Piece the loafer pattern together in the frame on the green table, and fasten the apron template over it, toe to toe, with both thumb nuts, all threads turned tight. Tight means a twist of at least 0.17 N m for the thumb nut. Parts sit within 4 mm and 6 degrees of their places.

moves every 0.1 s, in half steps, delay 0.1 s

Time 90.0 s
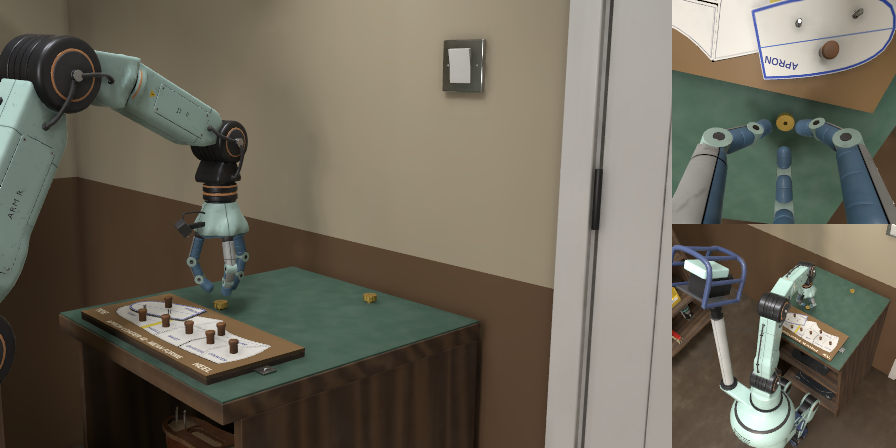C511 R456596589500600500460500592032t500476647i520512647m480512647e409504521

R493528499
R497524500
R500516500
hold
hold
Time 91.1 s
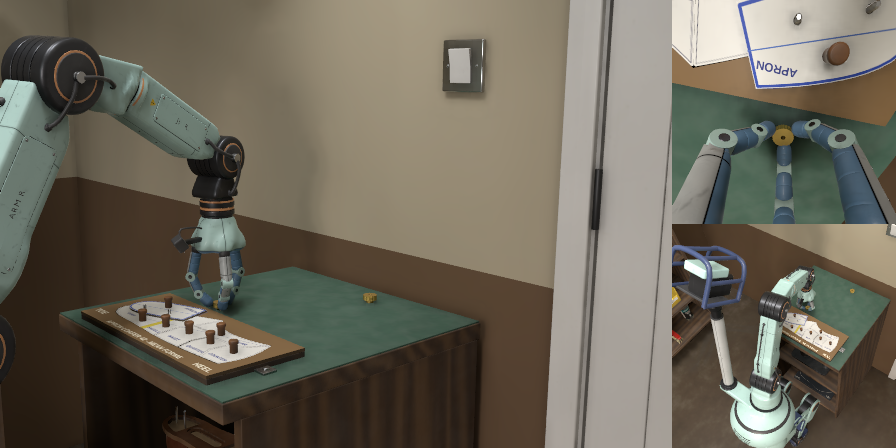C511 R455603589500600500461500592022t500481647i516509647m483510648e410505522

Rt500502499i498499499m503498498
Rt500506498i494497497m508495496
Rt500510496i491495494m512493494
R500490500t500508497i492496496m510494496
R500474500
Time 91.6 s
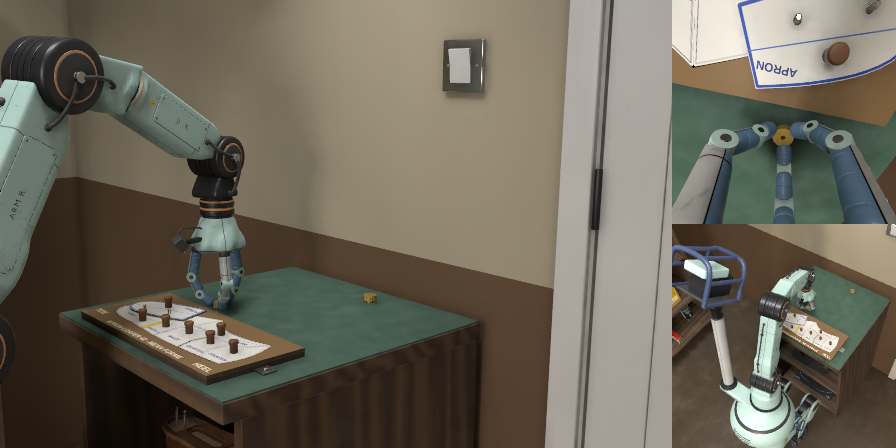C511 R455602589500600500461500592019t500482647i514508646m484509647e410505522

R494460497500480500500
R484452494500442500500i493495496
R474456487500416500500
R462470482500408500500i492494496m511494495
R454482479499406499500t500508496i491494495m512493493
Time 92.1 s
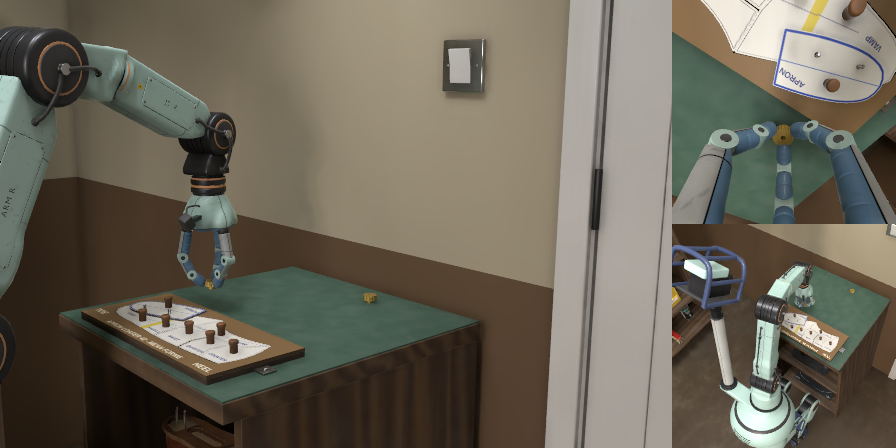C511 R450592587500600500424500565019t500482647i514508646m484509647e406502517

R449490475499406499500t500509496i490493495m513493493
R449494475500404500500
R449496475499404501500i489494495m512493494
R448498477499404501500
R448500477499406501500
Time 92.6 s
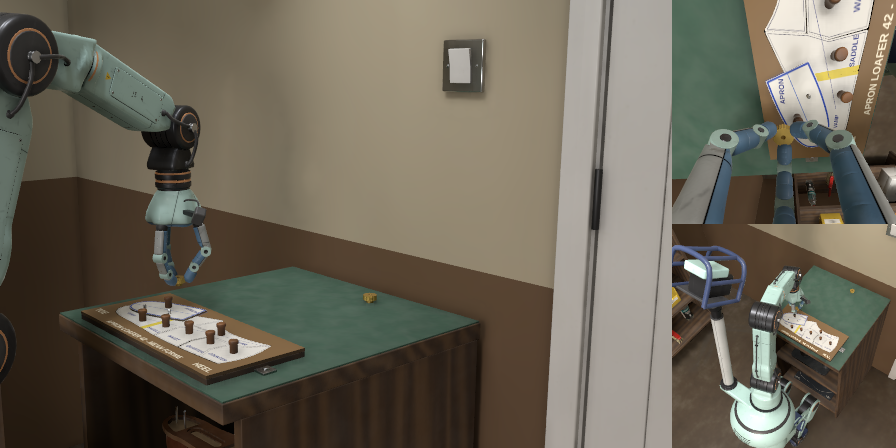C511 R437590580501600500402501480019t500482647i515508646m485509647e400498507

R451504477499406501500
R455514478500406500500
R468522484500426500500
R486526492499464501500
R496522499499490501500
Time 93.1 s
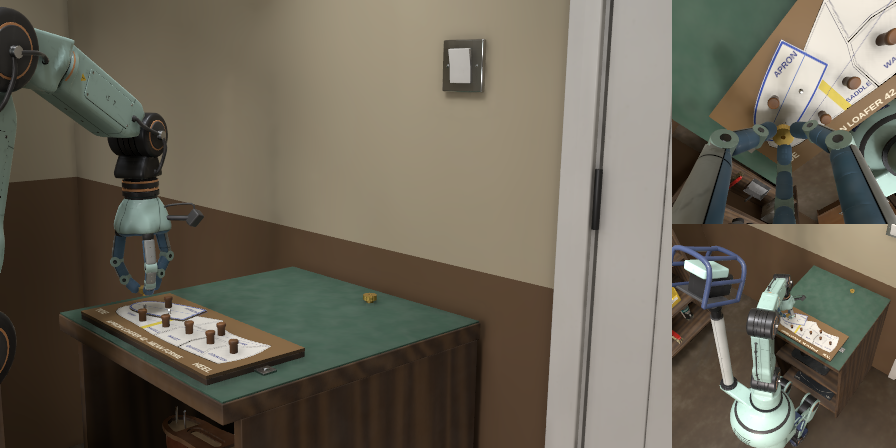C511 R425593575501600500444501417019t500482647i515508647m485509647e396496499

R500510500
hold
hold
R500502500
R497504500
R497504500i489494494m511492494
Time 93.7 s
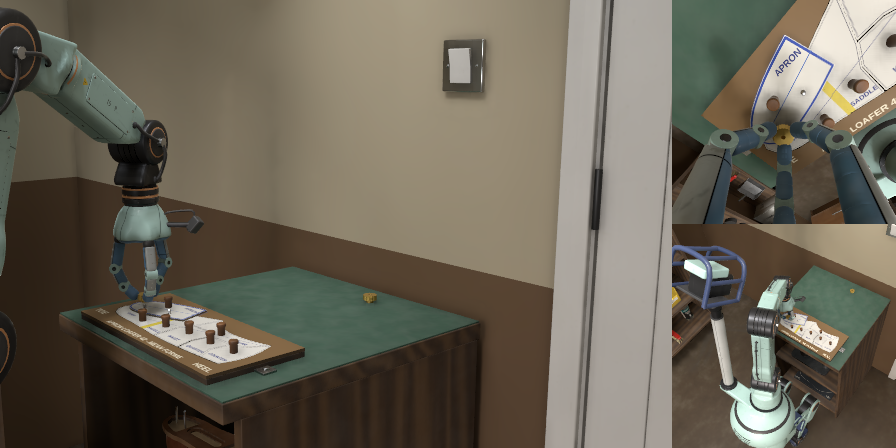C511 R425595575500600500446500416019t500482647i515508647m485509647e397497501

R500504500
R500506500
R500506500
R500506500
R500506500
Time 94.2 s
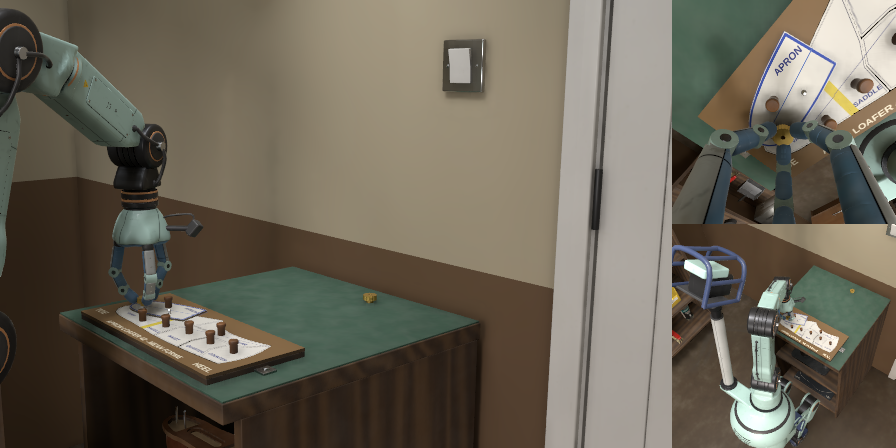C511 R425597575500600500446500416019t500482647i514508646m485508647e397497501

R500504500
R500502500
Rt500508496i491494495m510494495
hold
R500502500500508500500t500510496i490494494m511493494
R499502501500548500500
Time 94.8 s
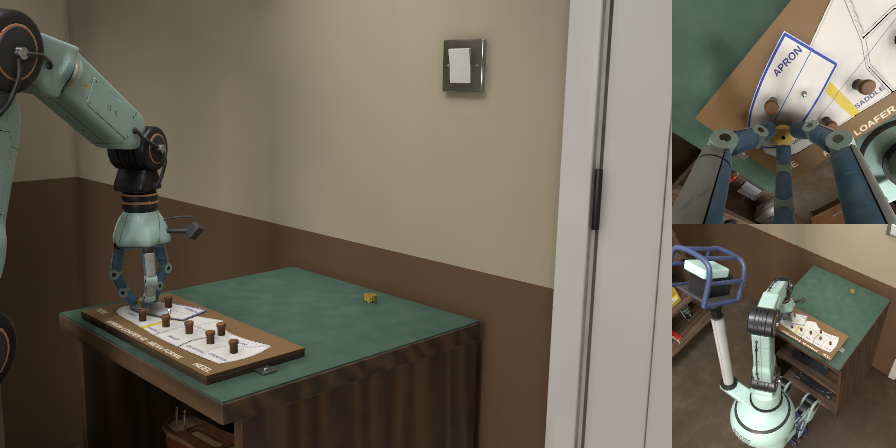C511 R425598575500600500446500416019t500482646i514508646m485508647e397497501

R499500501500594500500
R499500501500614500500i489494495
R499502501501618499500
R499502501501620499500
R499500501501618501500
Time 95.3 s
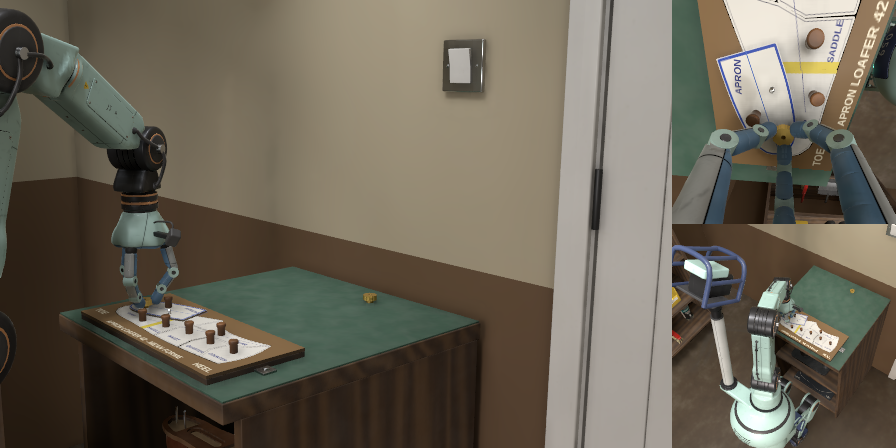C511 R425598575501600500402501481019t500482647i515507646m486509647e397497501

R500502503501618501500
R500502503500618500500
R500500503500616500500
R500502503501618501500
R500502503501618501500
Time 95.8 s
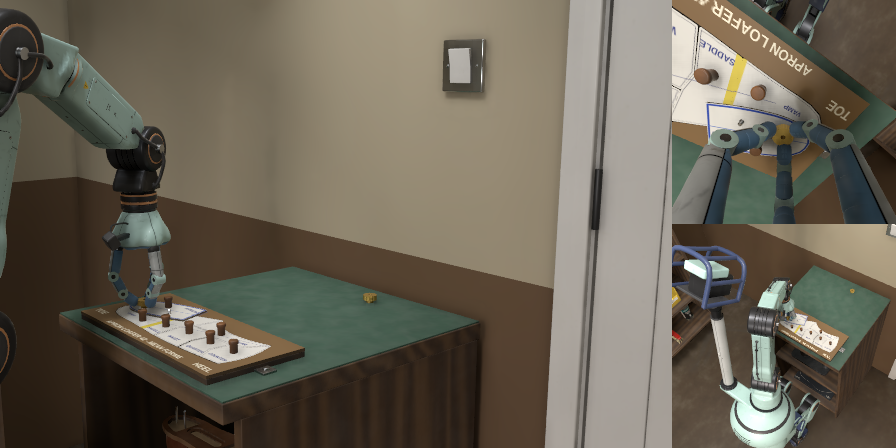C511 R425598575501600500441501580019t500481647i515507646m486509646e397497501

R501500501500618500500
R503500503500620500500
R503502503501620501500
R501502501501620501500
R501502501500618500500
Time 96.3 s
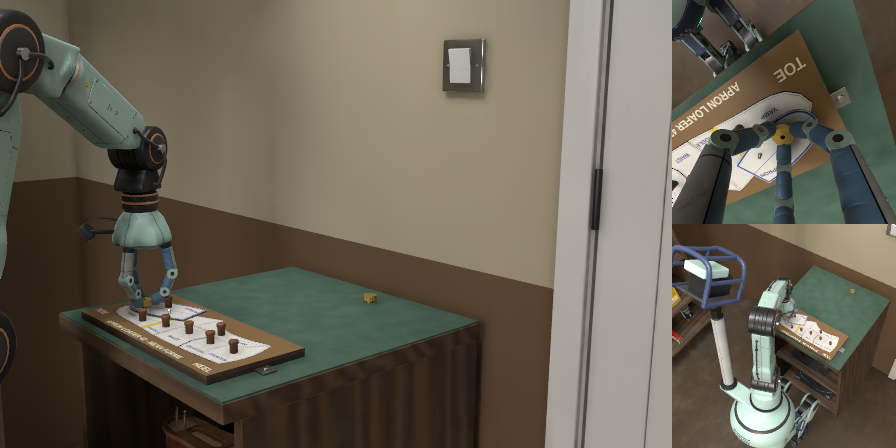C511 R425598575500600500547500588019t500481647i515507646m485508646e397497502

R501502501501618499500
R503500500501616499500
R503500500501620501500
R501502499501620501500
R501502499501618499500
